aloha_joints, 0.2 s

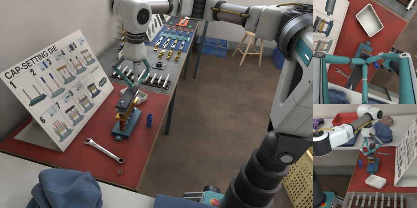R joints 89 37 -85 94 -94 93 61, 536 -94 121, 0 0 -100, -100 7 0, 7, tips 0 -8 165, 9 5 167, -9 5 167. Torso joints 313. Base. Camera 313 575 597, 15 -79 -60, -96 -25 9
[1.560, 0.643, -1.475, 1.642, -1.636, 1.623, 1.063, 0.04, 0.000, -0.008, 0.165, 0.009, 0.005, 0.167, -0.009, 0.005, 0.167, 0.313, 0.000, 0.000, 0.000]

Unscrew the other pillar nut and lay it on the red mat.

[1.562, 0.644, -1.479, 1.638, -1.631, 1.618, 0.439, 0.00, 0.000, -0.005, 0.163, 0.002, 0.001, 0.163, -0.002, 0.001, 0.163, 0.313, 0.000, 0.000, 0.000]
